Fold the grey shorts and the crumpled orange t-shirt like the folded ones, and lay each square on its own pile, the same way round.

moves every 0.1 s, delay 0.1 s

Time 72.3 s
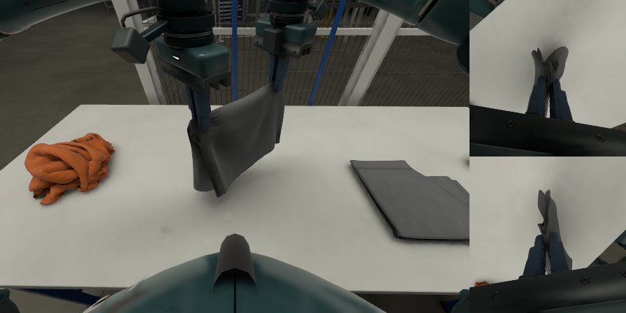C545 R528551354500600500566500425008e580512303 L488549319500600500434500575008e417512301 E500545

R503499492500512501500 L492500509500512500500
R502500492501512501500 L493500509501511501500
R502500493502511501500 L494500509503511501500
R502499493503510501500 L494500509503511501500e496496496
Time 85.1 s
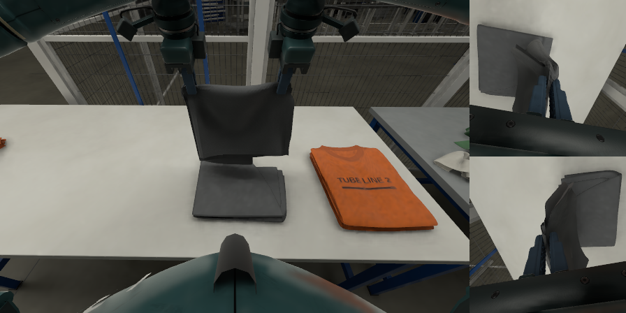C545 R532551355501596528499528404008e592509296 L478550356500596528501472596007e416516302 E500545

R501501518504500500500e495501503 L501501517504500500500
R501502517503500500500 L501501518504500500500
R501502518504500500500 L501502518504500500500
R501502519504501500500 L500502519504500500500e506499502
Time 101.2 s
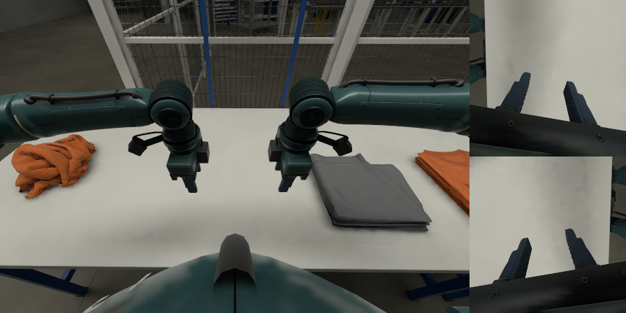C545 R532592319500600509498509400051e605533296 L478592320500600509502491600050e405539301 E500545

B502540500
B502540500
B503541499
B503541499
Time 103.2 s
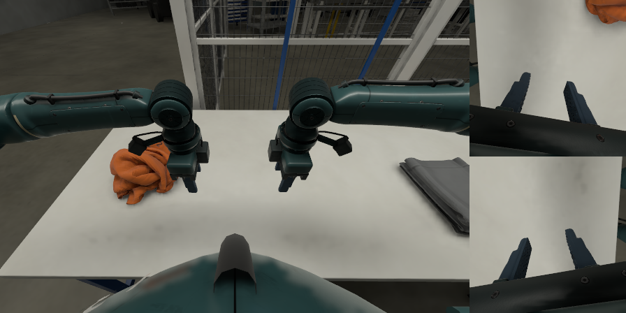C545 R532592319500600509498509400051e603533296 L478592320500600509502491600050e403539301 E500545

B502535500
B502534500
B502534500
B502533500
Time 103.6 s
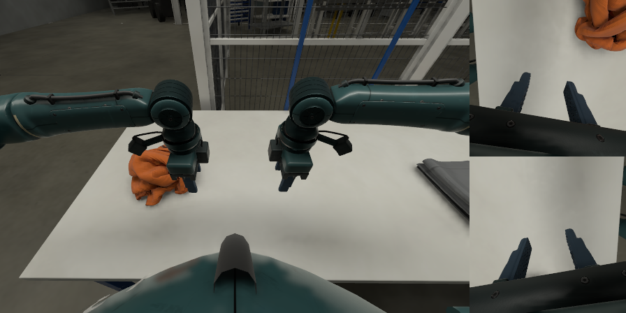C545 R532592319500600509498509400051e605533296 L478592320500600509502491600050e404539301 E500545

B502532500
B502531499
B502531499
B502530500
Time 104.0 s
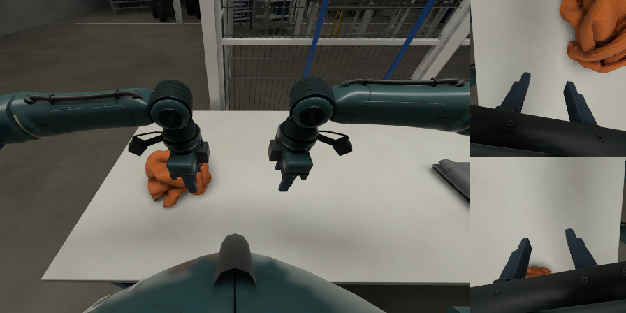C545 R532592319500600509498509400051e605533296 L478592320500600509502491600050e404539301 E500545

B502529500
B502527500
B502526500
B502526500
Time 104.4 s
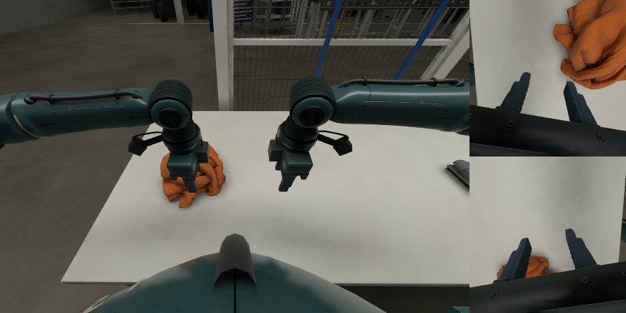C545 R533592319500600509498509400051e605533296 L478592320500600509502491600050e405539301 E500545

B502525500
B501524500
B501522500
B501521500
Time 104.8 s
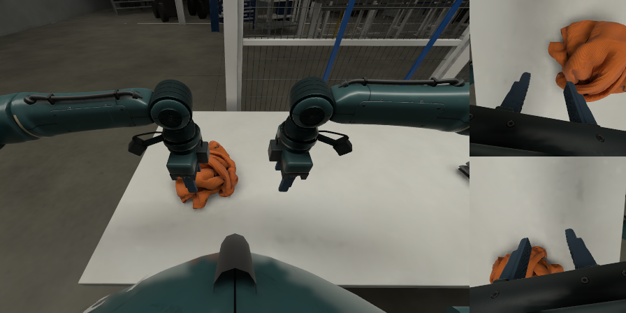C545 R533592319500600509498509400051e604533296 L478592320500600509502491600050e403539301 E500545

B502520500
B502519500
B501518500
B501516500
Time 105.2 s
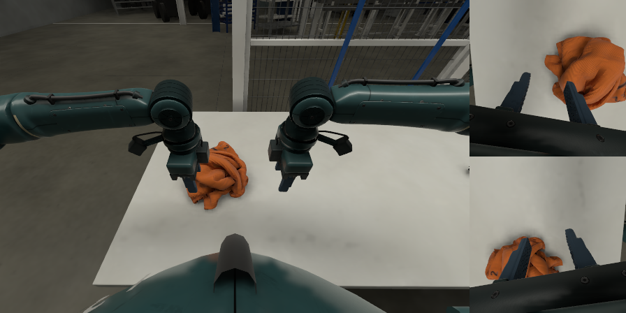C545 R533592319500600509498509400051e605533296 L478592320500600509502491600050e405539301 E500545

B501515500
B501514500
B501513500
B501511500
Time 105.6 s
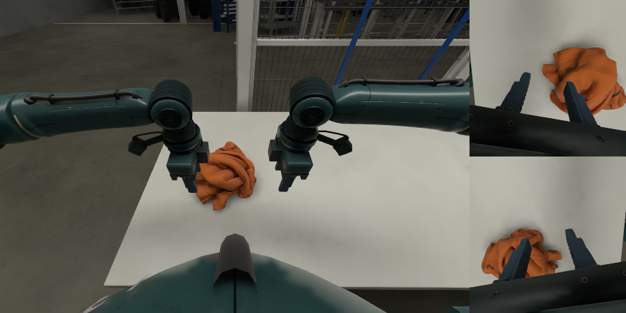C545 R532592319500600509498509400051e604533296 L478592320500600509502491600050e404539301 E500545

B500510500
B500508500
B500507500
B501506500
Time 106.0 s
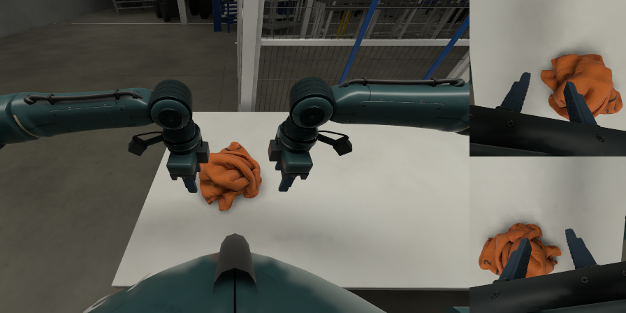C545 R533592319500600509498509400051e605533296 L478592320500600509502491600050e405539301 E500545

B501505500
B500504500
hold
hold
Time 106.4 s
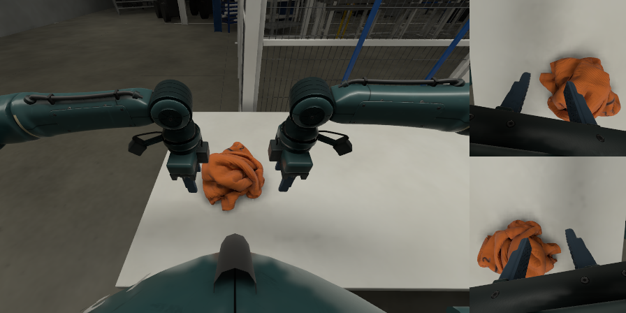C545 R533592319500600509498509400051e605533295 L478592320500600509502491600050e405539300 E500545

hold
hold
hold
R506499499501503501500 L506505502499500500497
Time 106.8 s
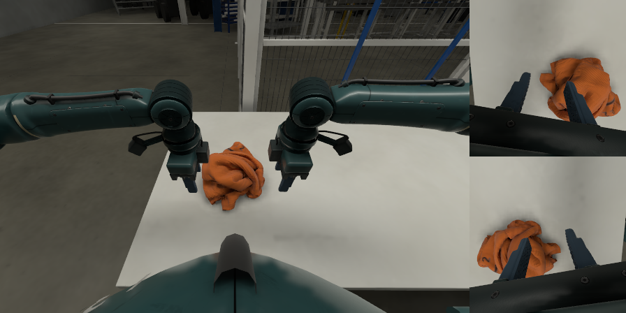C545 R532592319500600509498509400051e605533296 L478592320500600509502491600050e405539300 E500545

R512498498502505503505 L512511505
R515498498502506504500 L515514506498500500500
R516498498502507504505 L515515506498500500497
R518497498503509504500 L515518506498500500500
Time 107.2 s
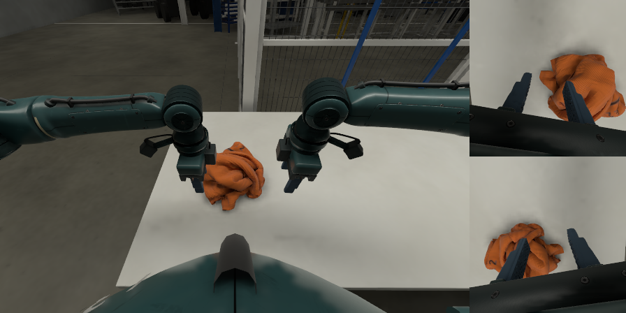C545 R537592318497599511491511401056e610534291 L482596322500600507502493600047e409541303 E500545

R520497497503510505505 L516521506498500500497
R522498496503510506500 L516522506498500500500
R523498497503510506505 L515524505498500500497
R523498497504510505500 L512525503498500500500
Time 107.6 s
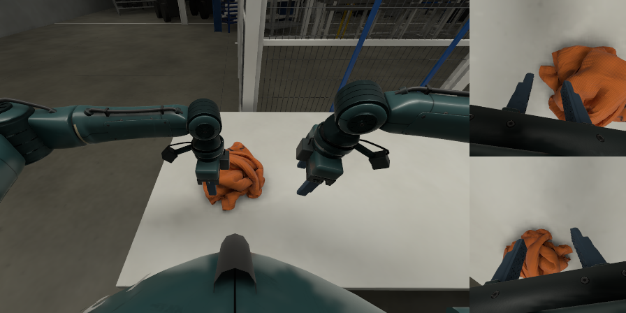C545 R545591317491598517476514404065e621535281 L489605324500600503502497600041e416546306 E500545

R524499496504510505504 L510526501498500499500
R523500496503509505500 L508525500
R522500497502509505503 L506525500
R519500497502508504500 L505523500500500500500e508508501
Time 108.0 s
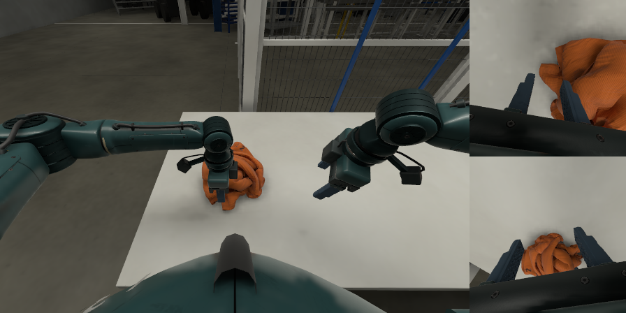C545 R556590315487596524461517410074e630538267 L494616325500600500502500600038e422553307 E500545

R518500498502507503503 L504521500
R516499498502506503500 L502519500
R514499498501505503500 L501517500
R508500499501503502500 L501510500
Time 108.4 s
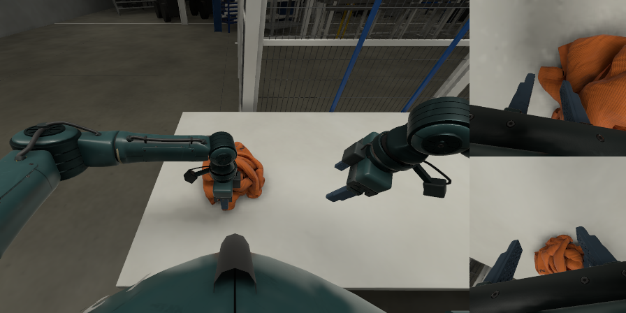C545 R564590314484594529450517415080e634539255 L496626325500600500502500600038e424557307 E500545

hold
hold
hold
hold
hold
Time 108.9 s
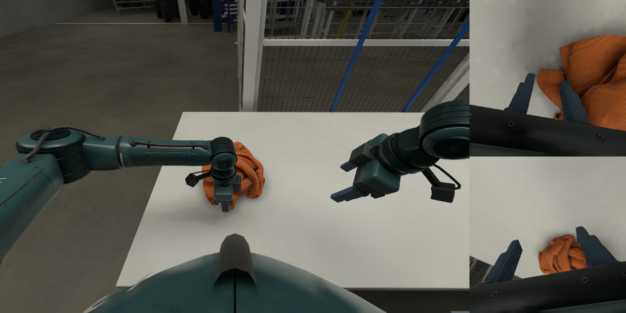C545 R566590313483594530447517417080e635539252 L496629325500600500502500600038e425558307 E500545

L500504500
L501508499
L501509498
L501509499
L501508499
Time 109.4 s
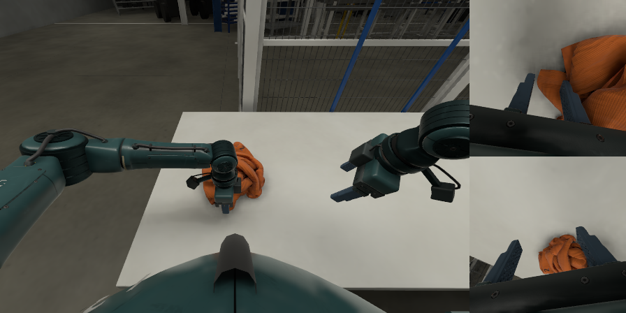C545 R566590313483594530447517417080e635539252 L496631325500600500502500600038e425560307 E500545

L501508499
L500505499
hold
hold
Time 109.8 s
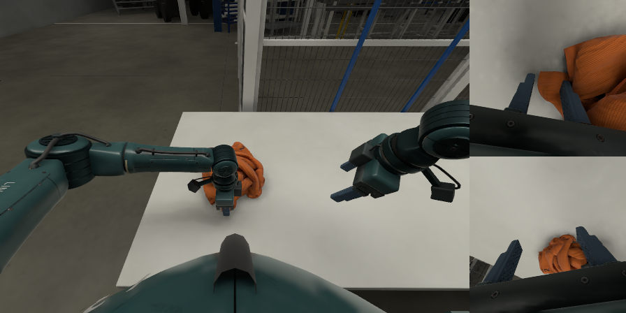C545 R566590313483594530447517417080e635539252 L497634325500600500501500600038e426561307 E500545

hold
hold
hold
L500502500499500500495
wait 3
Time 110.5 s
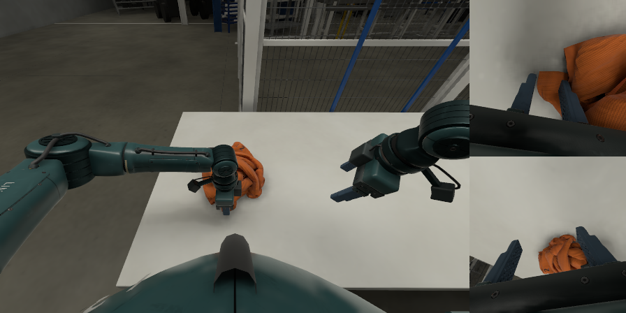C545 R566590313483594530447517417080e635539252 L497634325501600501501499600034e426561307 E500545

L499502499499500501493
hold
hold
hold
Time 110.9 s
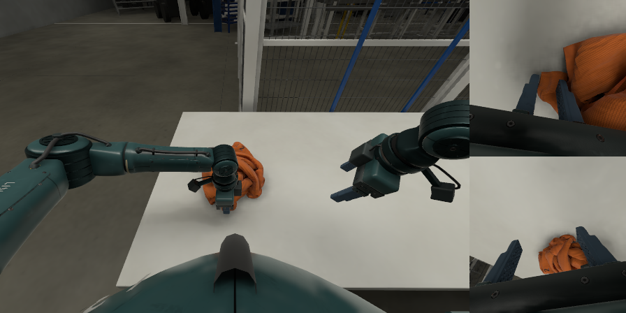C545 R566590313483594530447517417080e635539252 L497634325500600500501500600027e426561307 E500545

R500500500 L500502499500500500496
hold
hold
hold
L499502498499500500494
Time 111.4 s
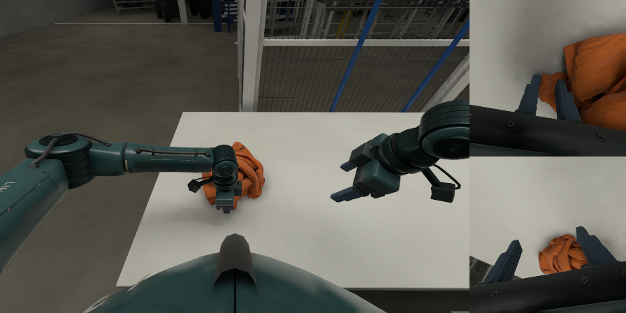C545 R566590313483594530447517417080e635539252 L497634325500600501501499600023e426561307 E500545

hold
L500502499
hold
L500502499499500501496
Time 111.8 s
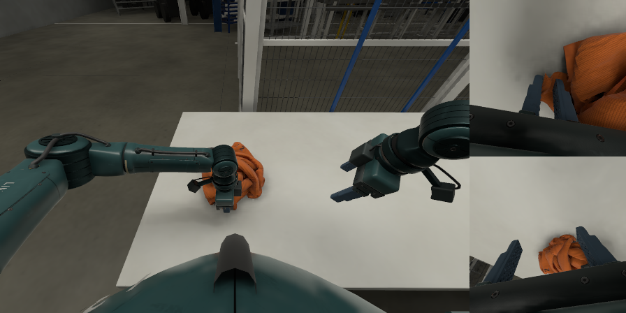C545 R566590313483594530447517417080e635539252 L497634325501600501501499600017e426561307 E500545

hold
hold
hold
L499502499499500500495
hold
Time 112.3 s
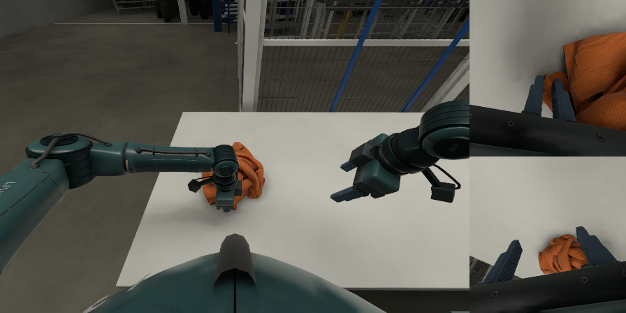C545 R566590313483594530447517417080e635539252 L497634325500600500501500600014e426561307 E500545

hold
hold
L500502499500500500497
hold
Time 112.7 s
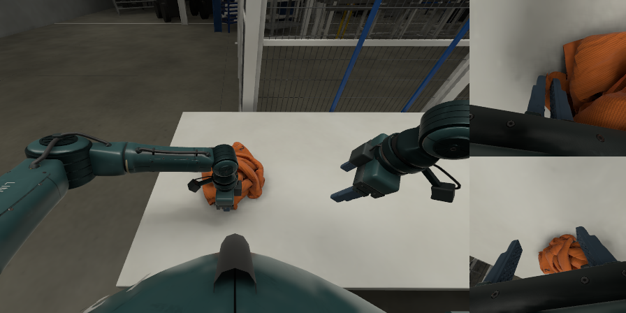C545 R566590313483594530447517417080e635539252 L497634325500600500501500600005e426561307 E500545

L499502499499500500503
hold
L500502500500500500495
R500500500
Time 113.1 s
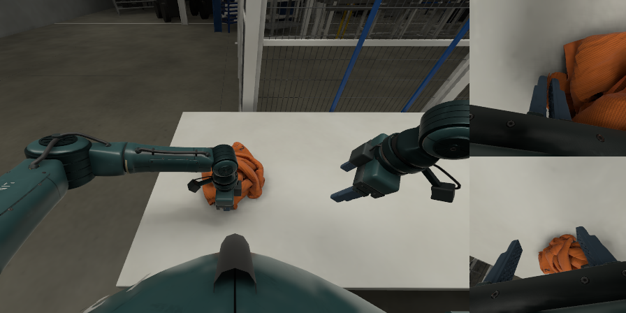C545 R566590313483594530447517417080e635539252 L497634325500600500501500600005e426561307 E500545

hold
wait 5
L500496499
L500489499
L500484500
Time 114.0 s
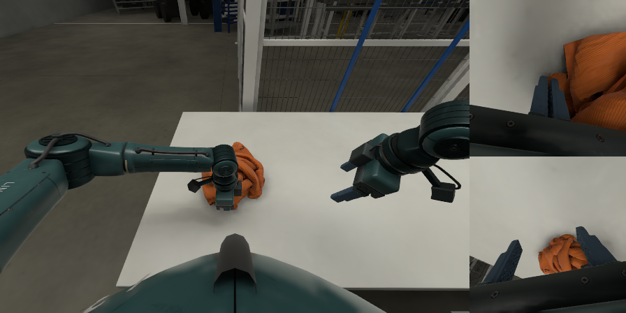C545 R566590313483594530447517417080e635539252 L497633324500600500501500600004e426561307 E500545

L500482500
L501480501
L501479501
L501477500
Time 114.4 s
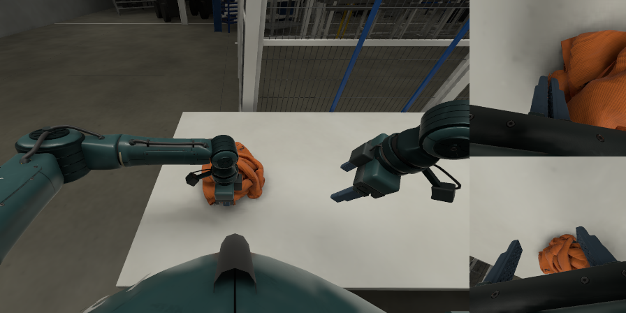C545 R566590313483594530447517417080e635539252 L497627324500600500501500600004e425558307 E500545

L502475501e500485503
L502475502501500499500e500483503
L503474502503500498500e496486501
L503473503504500498500
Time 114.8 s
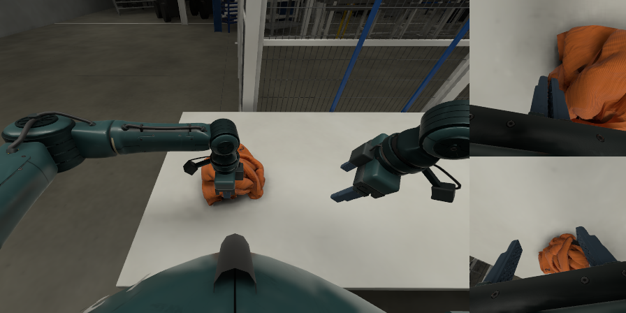C545 R566590313483594530447517417080e635539252 L498615325501600501501499600004e424551308 E500545

L503473505504500498500
L503475505504500498500
L504475505504500498500
L504477505503500498500
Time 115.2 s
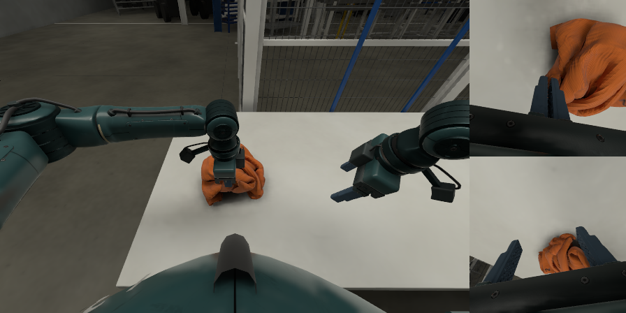C545 R566590313483594530447517417080e635539252 L499605326504600507501493600004e423546309 E500545

L504479506503500498500
L503481506503500498500
L503482505
L503484505502500499500
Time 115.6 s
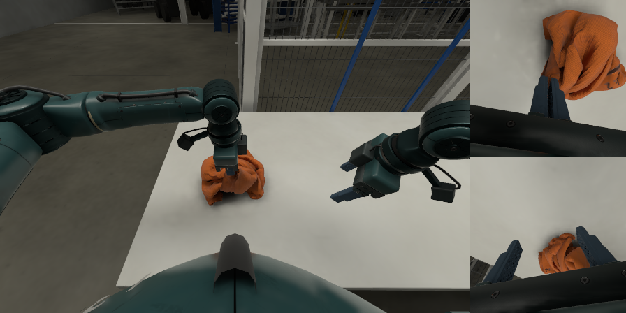C545 R566590313483594530447517417080e635539252 L501594329507599512501488599004e423542309 E500545

L503486505503500499500
L502491503
hold
hold
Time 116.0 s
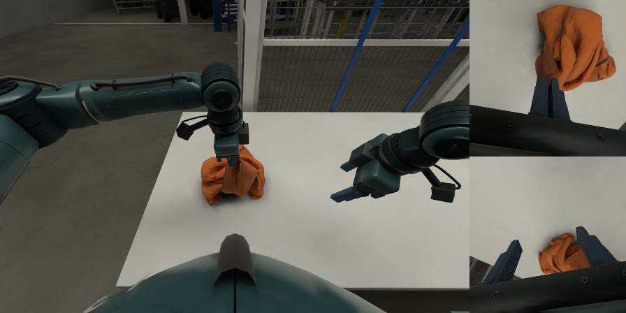C545 R566590313483594530447517417080e635539252 L502588331509598515501485599004e423539309 E500545

hold
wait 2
L500492502502500500500
L501484503504500499500e498488499
L501480504505500499500
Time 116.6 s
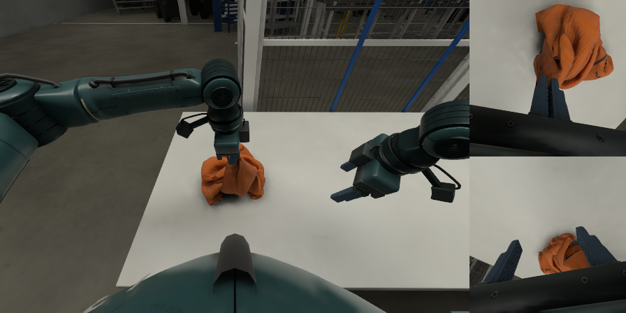C545 R566590313483594530447517417080e635539251 L502586331509598516501484599004e424539309 E500545

L501480505505500500500
L501479505505500500500
L501478505505500500500
L500477505505499500500
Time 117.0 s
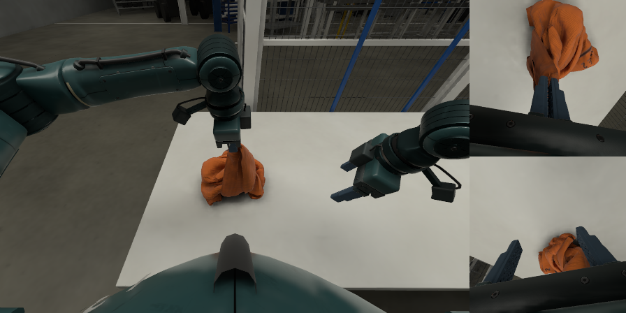C545 R566590313483594530447517417080e635539251 L502576333510597524500476597004e423533308 E500545

L501475505506499500500
L501474505506500500500
L501473505506500500500
L501472506507500500500
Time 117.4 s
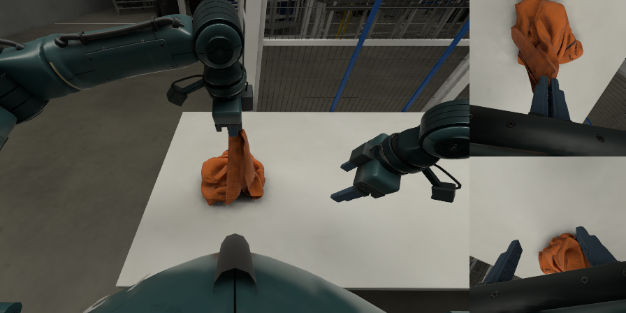C545 R566590313483594530447517417080e635539252 L503565335509594532500468595004e424527308 E500545

L501470506507500500500
L501469506507499500500e502481496
L501468506508499500500e502480495
L500467506508500500500e502482495
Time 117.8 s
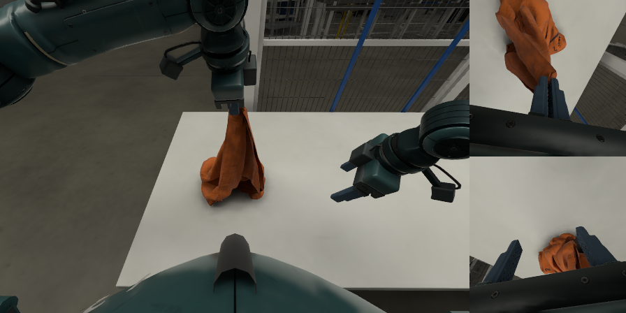C545 R566590313483594530447517417080e635539251 L503553337509591541499459591004e425520307 E500545

L500465506508500500500e502484495
L500465506509499500500e503482494
L500464506509499501500
L500463506509499501500
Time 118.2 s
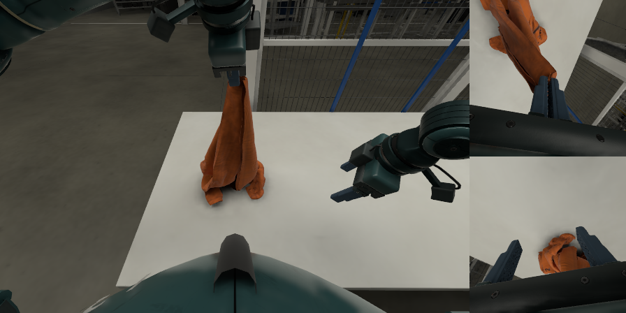C545 R566590313483594530447517417080e635539251 L503536340509584553498446584004e426512304 E500545

L500464506509499501500
L499465506510500501500
L500464506510500502500
L500465506509499501500
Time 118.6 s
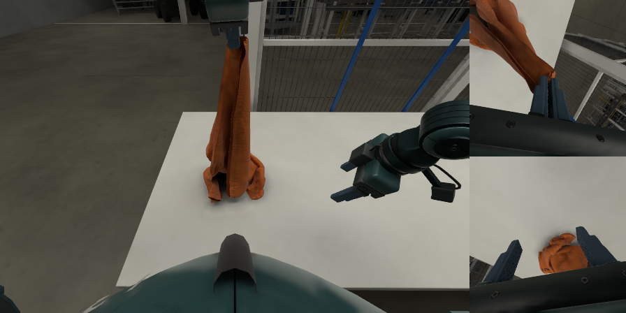C545 R566590313483594530447517417080e635539252 L503520343507576565499435576004e428505301 E500545

L500466505509499501500
L499467505509499501500e504483490
L500469504508499501500
L500470504508500501500
